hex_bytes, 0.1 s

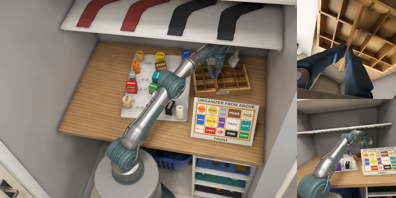R 244 1442 1233, -10 98 -16, 99 12 9, 3. Base. Camera 1526, -7 79 61, 100 9 0

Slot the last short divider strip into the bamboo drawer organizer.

83D8318017B1821853FFF800800800
